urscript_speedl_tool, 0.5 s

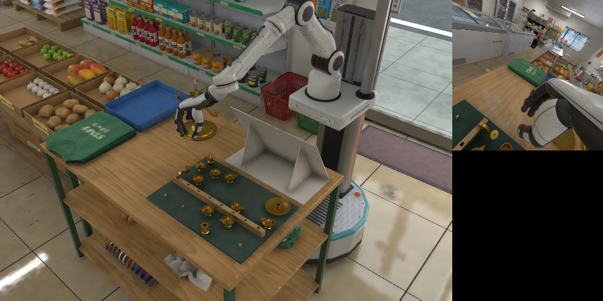R -164 1032 1472, -12 99 -12, -84 -3 54, 29, tips 21 41 176, 34 92 178, 9 92 178, -14 57 94, -30 56 84. Base. Camera 2041, -1 61 79, 100 1 0

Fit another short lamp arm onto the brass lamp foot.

speedl(in_tool([0.096, -0.058, 0.119, -0.06, 0.19, 0.29]), a=5)
rq_move(201)
set_thumb([0.000, 0.000, 0.000])
set_index([0.000, 0.000, 0.000])
set_middle([0.000, 0.000, 0.000])
set_ring([0.000, 0.000, 0.000])
set_little([0.000, 0.000, 0.000])
set_base([0.000, 0.000, 0.000])
